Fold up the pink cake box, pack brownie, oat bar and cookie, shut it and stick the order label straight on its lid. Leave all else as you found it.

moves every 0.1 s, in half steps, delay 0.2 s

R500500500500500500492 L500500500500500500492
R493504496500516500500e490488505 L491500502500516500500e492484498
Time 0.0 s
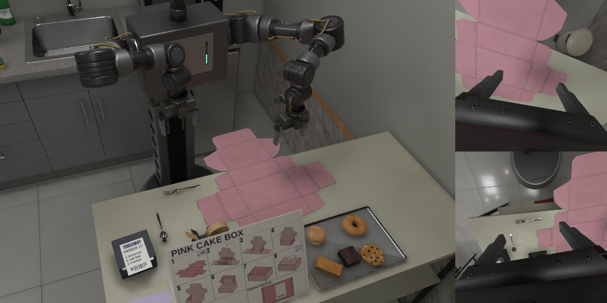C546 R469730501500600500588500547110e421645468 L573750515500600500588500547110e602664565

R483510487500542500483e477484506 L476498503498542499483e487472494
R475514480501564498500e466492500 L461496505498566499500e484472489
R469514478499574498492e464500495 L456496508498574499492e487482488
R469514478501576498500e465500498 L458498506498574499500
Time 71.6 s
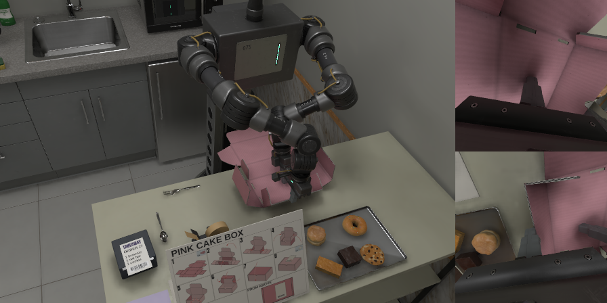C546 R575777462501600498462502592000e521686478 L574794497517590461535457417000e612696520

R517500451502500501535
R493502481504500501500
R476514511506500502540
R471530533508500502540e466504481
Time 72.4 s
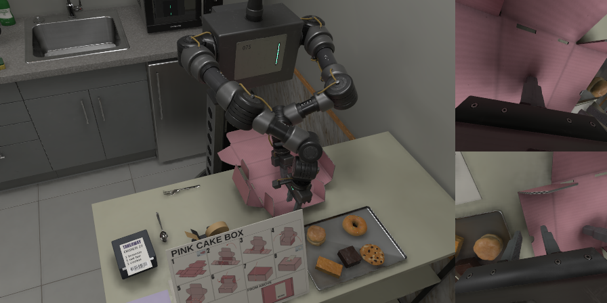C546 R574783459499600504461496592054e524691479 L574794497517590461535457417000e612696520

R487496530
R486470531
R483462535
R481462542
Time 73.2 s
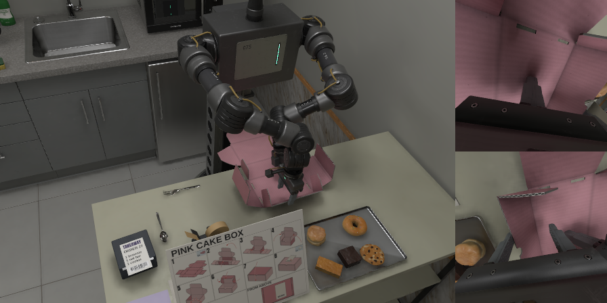C546 R569779473499600503462497592070e514687474 L574794497517590461535457417000e612696520

R496524505500500500463
R502536492498500499500e506518502
R505542485498500499488e509518505
R505538483
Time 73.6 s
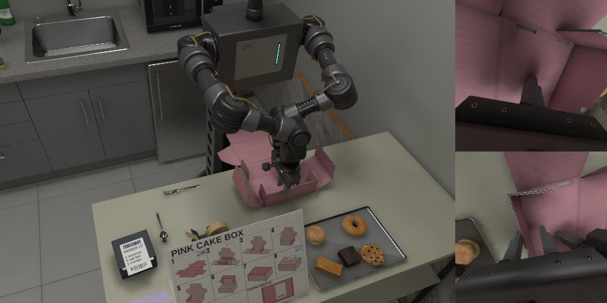C546 R568781475499600502462498592019e513688474 L574794497517590461535457417000e612696520

R505528485502498501484
hold
hold
R501508498
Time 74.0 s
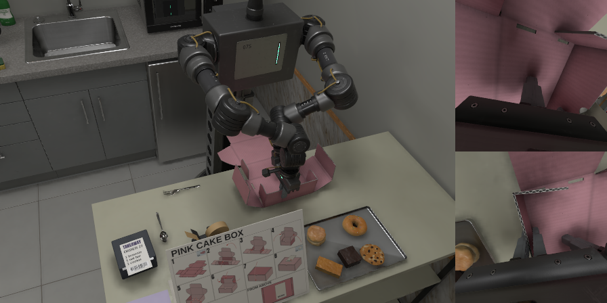C546 R568785472500600501462499592003e514690474 L574794497517590461535457417000e612695520

R501510498
R501520498
R501528498
R501532498
hold
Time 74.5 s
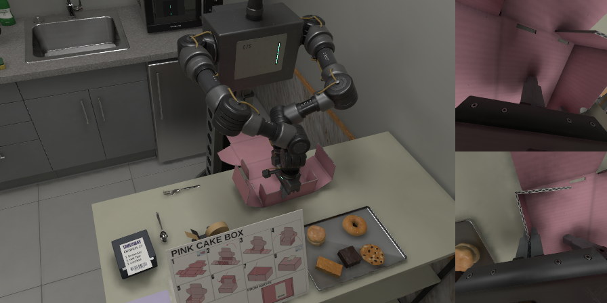C546 R568785472500600501462499592003e514690475 L574794497517590461535457417000e612696520

hold
hold
hold
L500476508502500501528
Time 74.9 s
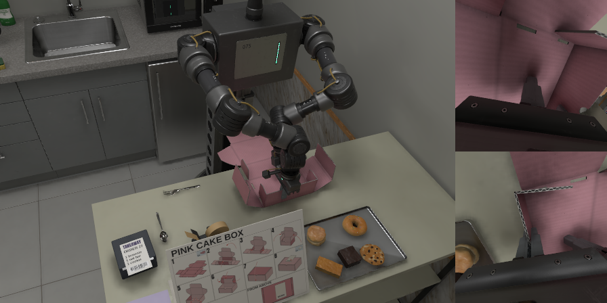C546 R569786472500600501462499593003e514691475 L574794497517590460535457417000e612696520

L497432524503500503540e499434496
L502402551513502506540e510396501
L513396569522502509540e528374511
L525406585530502511540e552384522
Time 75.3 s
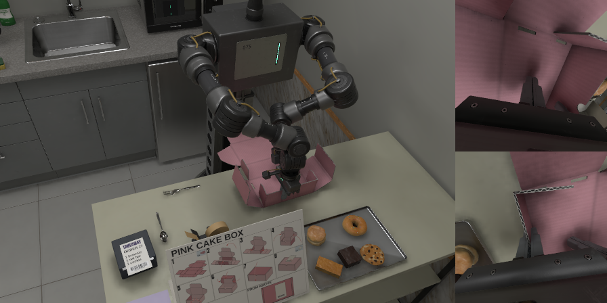C546 R569787472499600503462497592003e515691475 L574787500516591461535458416008e612686519

L534420589534502512540
L548458596537502515540
L559500589535504515540
L551556566524502509537
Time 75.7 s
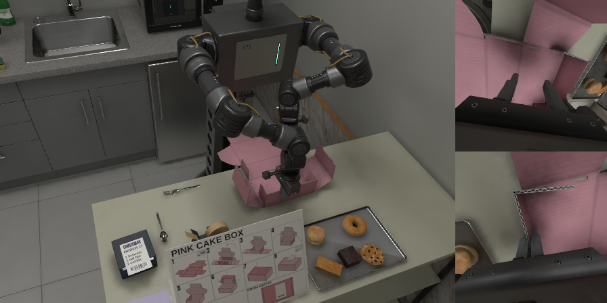C546 R569787472500600502462498592003e515691475 L579770518508598481536479409073e624669524

L532592533
L512588508
L506554493502500501500
L506522487
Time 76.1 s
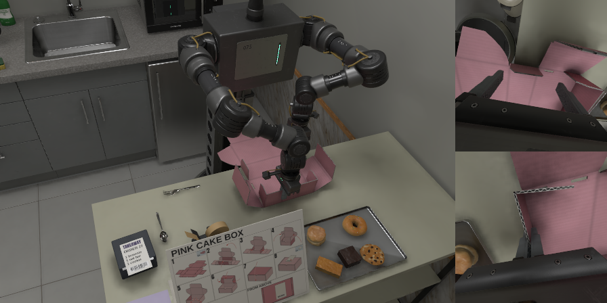C546 R569787472500600502462498592003e514691475 L586782527503600491536491407110e635682526

L509508484e504500501
L507502483
L505498485
L505496485
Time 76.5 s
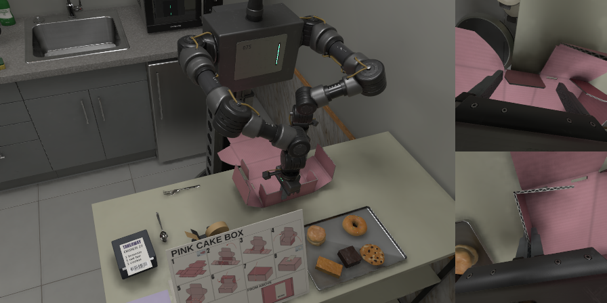C546 R569787472500600502462498592003e515691475 L587785525503600492536491407110e636683527

L507490483
L508484480
L509478476
L511472470
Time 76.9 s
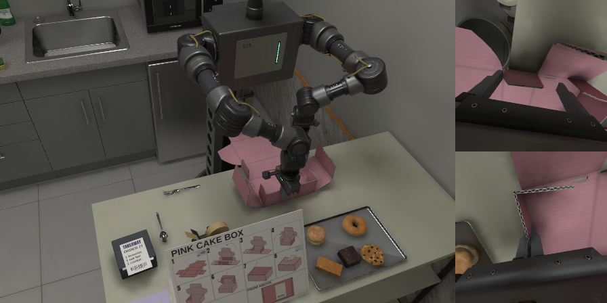C546 R569787472500600502462498593003e515691475 L587783524503600493536492407110e637682527

L515468465
L518468460
L520470454
L520474448
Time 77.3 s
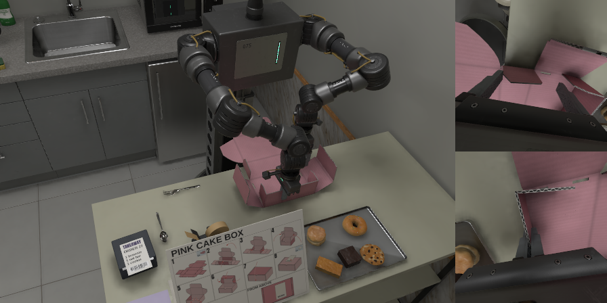C546 R569787472500600501463499593003e515691475 L589778519503600493536492407110e639677529

L519480443
L520488439
L521496437
L522504442496498499500
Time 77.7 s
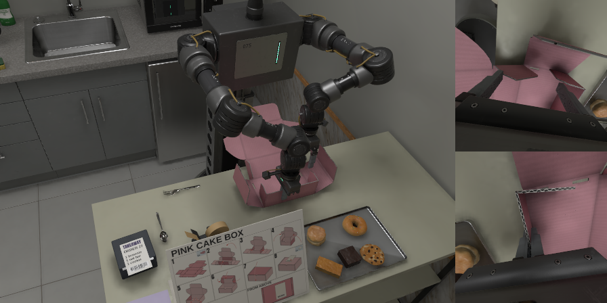C546 R569787472500600501463499593003e515691475 L592773512503600493536493407110e641673530

L519510449e492504498
L514514460e492504498
L511516472494498498500
hold
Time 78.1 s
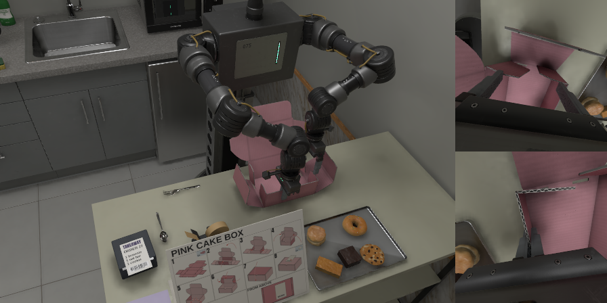C546 R569787472500600501463499593003e514691475 L595772503502600494536494407110e641673530

hold
hold
L502512492496502499497
L503514489496502499494
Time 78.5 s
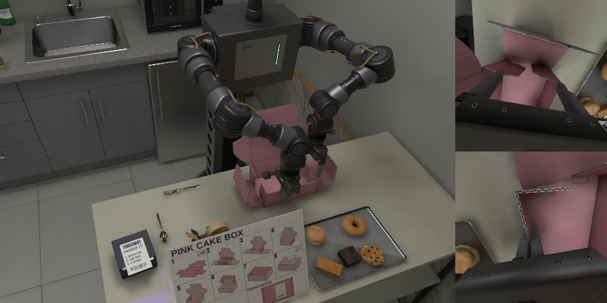C546 R569787472500600501463499593003e514691475 L596773501502600493537493407110e641673530

L504514487497504497500
L504512487497504497500
L505512483
R498516501501498502522 L508512480498502499500
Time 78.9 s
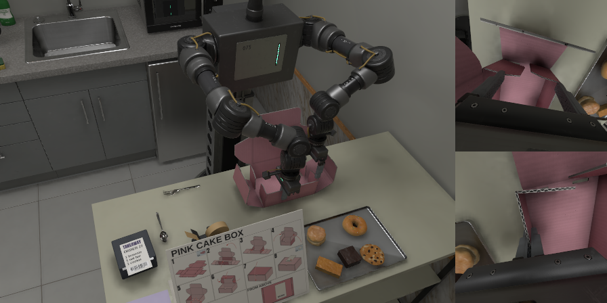C546 R569787472500600501463499593003e514691475 L596773499503600493535493406103e640673530

R498504499501502502500 L507516483505500504500
R499488498501506502500 L505518489509500505500
R501464496500506500500 L501514496508500502500
R502438499500504500506e495452496
